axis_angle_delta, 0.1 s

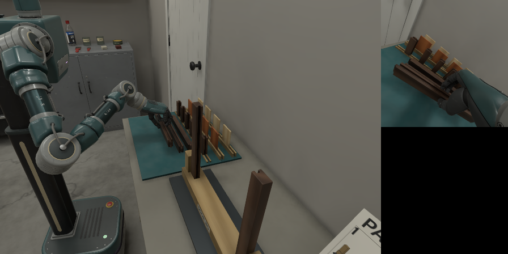R 473 -87 84, 20 3 -98, 97 14 20, 15, tips 15 31 124, 24 61 126, 6 61 125, -10 40 60, -21 40 54. Base. Camera 425 -944 571, 17 85 -51, 98 -19 1

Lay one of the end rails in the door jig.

position: -0.1 -3.7 4.5; rotation: -0.47 0.88 0.00 2.1; gripper: 0.0; thumb: 0.2 1.9 -0.6; index: -0.2 -1.0 -0.3; middle: 0.0 -0.8 -0.3; ring: 0.0 0.0 -0.1; little: 0.0 0.1 -0.2
base: 0.0 0.0 0.0
